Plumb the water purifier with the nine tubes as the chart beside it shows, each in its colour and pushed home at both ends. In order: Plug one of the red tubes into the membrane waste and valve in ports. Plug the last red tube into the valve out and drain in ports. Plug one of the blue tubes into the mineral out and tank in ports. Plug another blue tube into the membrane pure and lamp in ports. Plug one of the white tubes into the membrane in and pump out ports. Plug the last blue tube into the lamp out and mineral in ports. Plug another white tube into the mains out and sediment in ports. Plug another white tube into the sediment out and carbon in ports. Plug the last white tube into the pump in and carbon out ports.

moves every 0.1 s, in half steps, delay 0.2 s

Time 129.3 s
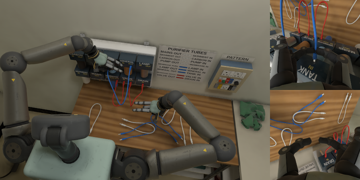C556 R528771390465592520408462514018t500482628i523602629m500517630r477602630e589698311 L466739445544590502411544516000t500511628i523414642m500494630r477423645e376666390

L500494510
L501494513t500482487m500527477r500499500
L501496516t500484489i500497498m500525481r500498499
L503496515t500486490i500496497m500523483r500497499
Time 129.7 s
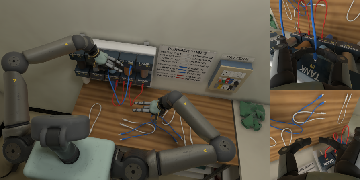C556 R527771390465592520408462514018t500482628i523602629m500517630r477602630e589698311 L467738446544590502412543521000t500511628i523414642m500494630r477423645e378666391

Lt500487492i500495497m500521486r500496498
L500496510t500489494i500495496m500517489r500495497
Lt500491495i500494496m500514491r500494497
Lt500493496i500493495m500511493r500493496
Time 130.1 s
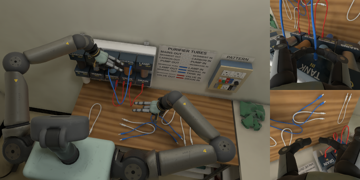C556 R527771389465592520408462514018t500482628i523602629m500517630r477602630e589698311 L467738447544590501412543521000t500511629i523412641m500494631r477419644e379666391

L499498512t500495498i500493495m500508496r500493496
L503500517i500494496r500494496
L504502521t500495497m500509495r500495497
L504504527t500494497m500510494
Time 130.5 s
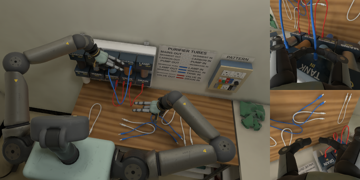C556 R527771389465592520408462514018t500482628i523602629m500517630r477602630e589698311 L467738447544590501412543521001t500512629i523406637m500493631r477411639e379666391

L506502532m500511494
L503498535
L502492539t500492496m500512493
L500490541
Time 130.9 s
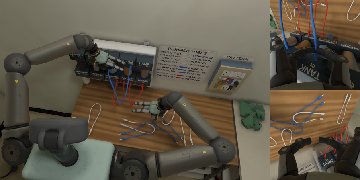C556 R527771389466592520408462514018t500482628i523602629m500517630r477602630e588698311 L467738447544590501412543521001t500512629i523405636m500493631r477407637e381667392

L499488543t500491495m500513492r500501501
hold
L502494531t500490495i500499499m500514491r500502501
L501498513t500490494m500515490
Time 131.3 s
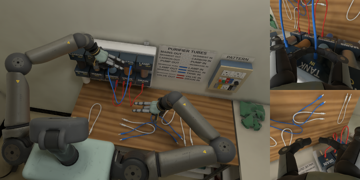C556 R527771389466592520408462514018t500482628i523602629m500517630r477602630e588698311 L467737449544590500412543521001t500512629i523405636m500494631r477407637e382667392

L500502492m500516489
L499502487t500489494r500501501
Lt500488493i500498498m500517488
Lm500518488r500502501
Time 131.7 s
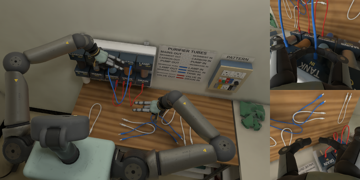C556 R528771391465592520408462515018t500482628i523602629m500517630r477602630e589698311 L467738449545589502412543521000t500512629i523407637m500494631r477409638e379666391

hold
L500500492
Lt500491495m500513491
L497498495500500500500t500494497i500495496m500510495r500498499
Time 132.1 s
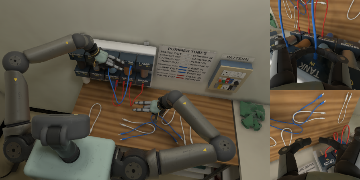C556 R528771390465592520408462515018t500482628i523602629m500517630r477602630e589698311 L467738449545589502412543521000t500512629i523410639m500494631r477411639e378666391

Lt500496498i500494495m500506497r500497498
L497498495i500493494r500495497
hold
L496498497t500494497i500493495m500508495r500497498
Lm500509495
